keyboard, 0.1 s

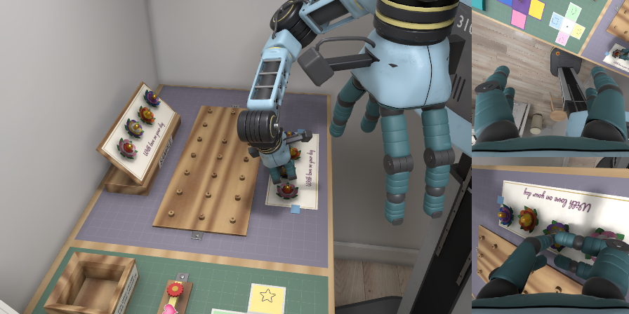R 104 678 831, 32 82 48, 14 46 -88, 0, tips 1 4 131, 19 13 106, -19 13 105, -19 -12 106. L 137 275 338, 0 100 0, -20 0 98, 112, tips 19 66 131, 19 -66 131, -19 -66 131, -19 66 131. Base. Camera 715, -1 62 78, 100 2 0

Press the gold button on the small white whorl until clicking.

R> d3 r1 w10 thumb 0 -2 1
